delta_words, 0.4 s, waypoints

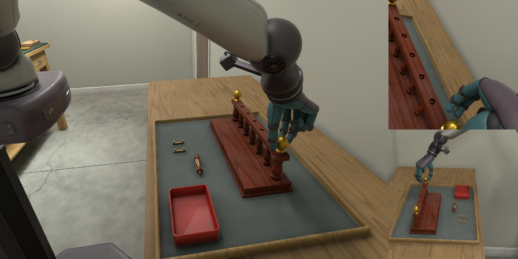R 179 276 452, -1 100 -2, 71 2 70, 36, tips 15 21 125, 23 72 126, 6 72 126, -10 40 66, -21 39 59. Base. Camera 1265, -1 48 88, 100 2 0

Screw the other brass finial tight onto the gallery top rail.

R right 1 up 1 near 5 tipaway 1 ccw 58 close 9t500505500i500498499m500497499r500500500l500500500 B500500500
